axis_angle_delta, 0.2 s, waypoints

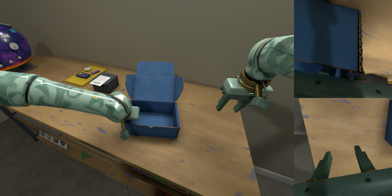R 518 -293 146, 18 -1 -98, 10 100 0, 50. L 582 82 32, 57 -5 -82, 10 100 1, 28. Base. Head 0 40. Camera 209 0 453, 76 0 -64, 0 -100 0

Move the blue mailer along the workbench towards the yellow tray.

right position: -0.1 0.0 0.0; rotation: -0.20 -0.98 0.01 0.6
left position: 0.2 0.0 0.4; rotation: -0.27 -0.96 -0.02 1.3; gripper: 1.2
base: 0.0 0.0 0.0
head: -0.2 0.0
